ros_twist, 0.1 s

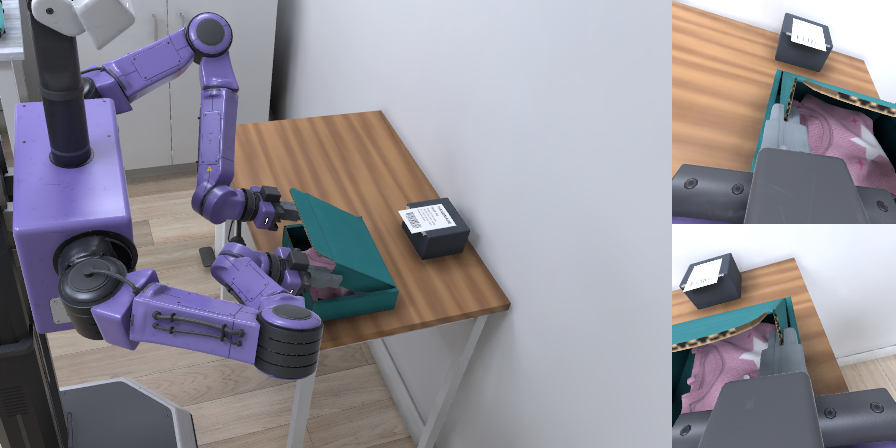R 505 -104 114, 95 -1 -32, -2 -100 -3, 2. L 500 98 108, 95 3 -32, 6 -99 9, 2. Base. Camera 94 -995 1151, 30 68 -67, 95 -29 13

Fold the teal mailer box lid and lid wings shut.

right_twist: {linear: {x: -0.013, y: -0.005, z: -0.029}, angular: {x: 0.00, y: -0.22, z: -0.01}}
right_gripper: {position: 0.003}
left_twist: {linear: {x: -0.009, y: 0.004, z: -0.032}, angular: {x: -0.02, y: -0.22, z: -0.01}}
left_gripper: {position: 0.003}
cmd_vel: {linear: {x: 0.000, y: 0.000}, angular: {z: 0.00}}
